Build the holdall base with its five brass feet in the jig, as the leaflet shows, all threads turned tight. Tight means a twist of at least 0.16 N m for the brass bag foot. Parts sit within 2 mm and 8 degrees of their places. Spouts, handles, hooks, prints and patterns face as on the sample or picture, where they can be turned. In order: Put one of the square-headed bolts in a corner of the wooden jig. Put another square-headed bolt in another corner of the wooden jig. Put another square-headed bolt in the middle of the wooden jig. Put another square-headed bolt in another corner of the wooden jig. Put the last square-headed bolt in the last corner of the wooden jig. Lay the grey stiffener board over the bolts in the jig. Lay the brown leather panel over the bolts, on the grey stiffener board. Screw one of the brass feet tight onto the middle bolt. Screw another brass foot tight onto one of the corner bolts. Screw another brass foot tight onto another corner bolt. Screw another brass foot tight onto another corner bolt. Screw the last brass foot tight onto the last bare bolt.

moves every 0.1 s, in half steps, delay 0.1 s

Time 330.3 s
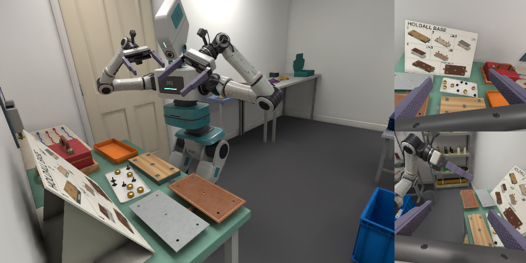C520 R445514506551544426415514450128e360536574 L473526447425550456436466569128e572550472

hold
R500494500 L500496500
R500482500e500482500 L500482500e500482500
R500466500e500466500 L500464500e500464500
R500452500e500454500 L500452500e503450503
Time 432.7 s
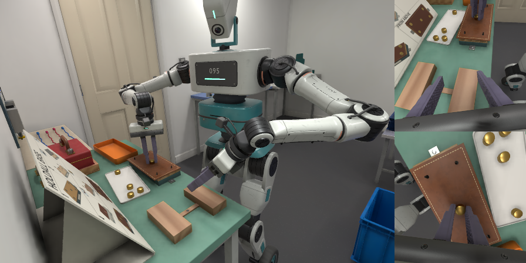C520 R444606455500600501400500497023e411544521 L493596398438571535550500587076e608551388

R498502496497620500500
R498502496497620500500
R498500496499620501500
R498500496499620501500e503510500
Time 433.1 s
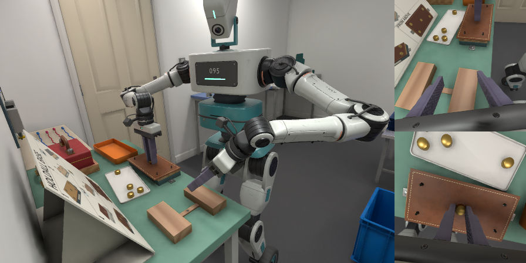C520 R445606454500600500435500576023e412548522 L493596398438571535550500587076e608551388

R497502497497620500500
R497502497497620500500
R497500497500620500500
R497502497500620500500
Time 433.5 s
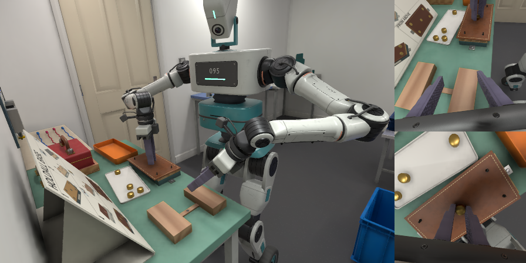C520 R445606454500600499519501598023e414551522 L493596398438571535550500587076e608551388

R499502499500612500500
R497500500500570500500
R497502500500526500500
hold
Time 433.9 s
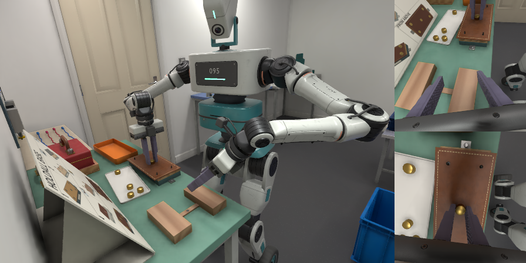C520 R444606454500600500581500559023e415554522 L493596398438571535550500587076e608551388

hold
R500500500499492501510
R500500500499476501508
R499502499500438500500
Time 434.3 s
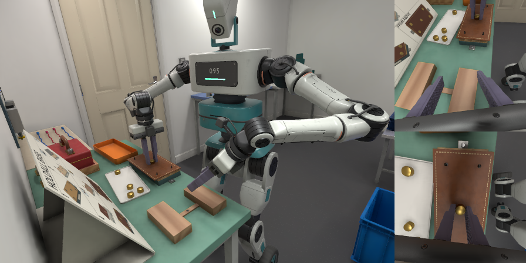C520 R444606454500600500581500559023e415554522 L493596398438571535550500587076e608551388

R499500499500402500500
R499500499500384500500
R500500500500380500500
R501500501499380501500
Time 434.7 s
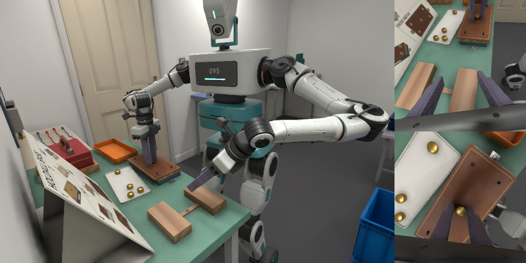C520 R444606454500600500530500595031e414551522 L493596398438571535550500587076e608551388

R500500500499380501500
R500500500501380501500
R500500500501380501500
R500500500500380500500e493478499
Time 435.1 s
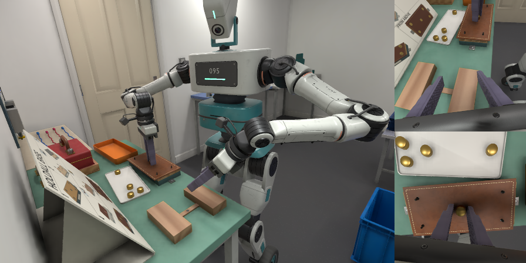C520 R444606454500600500444500583031e413548522 L493596398438571535550500587076e608551388

R500500500500380500500
R500500500500380500500
R501500499500380500500
R500498500500380500500
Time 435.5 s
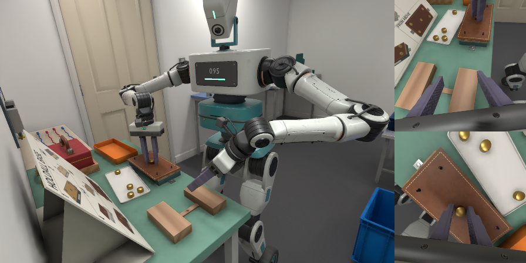C520 R444606454499600500400500507031e411544521 L493596398438571535550500587076e608551388

R501500501500380500500
R500500500500380500500
R500500500501380501500
R500500500501380501500
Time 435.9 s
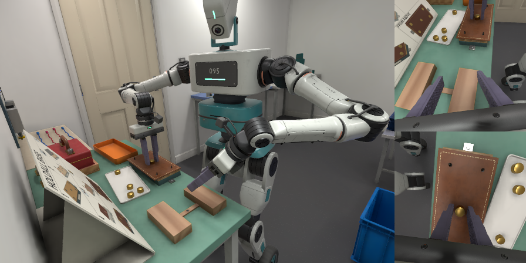C520 R444606454500600499433499426031e411541521 L493596398438571535550500587076e608551388

R500500500500380500500
R500500500500380500500
R499498501500380500500
R500498500501380501500
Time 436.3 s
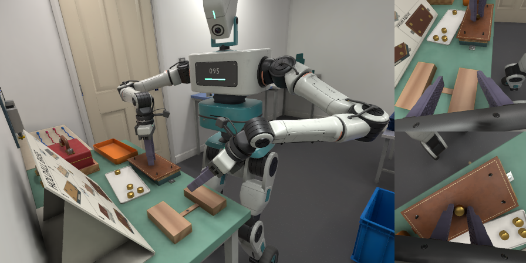C520 R444606454500600499516499401031e410539521 L493596398438571535550500587076e608551388

R500500500501380501500e497482494
R500500500500380500500
R499500499500382500500
R500500500501380501500
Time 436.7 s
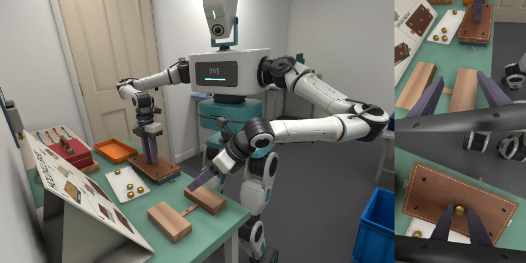C520 R444606454500600499587500451031e409536521 L493596398438571535550500587076e608551388

R500500500501388501469
R500500500500434500500
R500500500500484500500
R500500500500508500500
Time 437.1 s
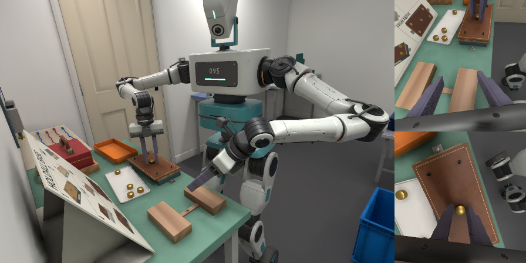C520 R444606454500600500598500522023e409534521 L493596398438571535550500587076e608551388

R500500500500520500500
R500500500500558500500
R500500500500598500500
R500500500500616500500
